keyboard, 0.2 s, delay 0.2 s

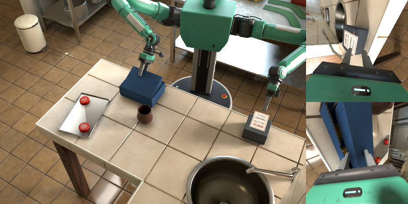R -97 1301 1354, -32 76 -57, -38 -65 -65, 46. L 563 1317 1090, -37 54 -76, 24 84 48, 33. Base. Camera 1404, -2 75 66, 100 2 0

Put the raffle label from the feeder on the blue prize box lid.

R> r2 w1 i10 l5 z15 L> a10 f2 s14 x10
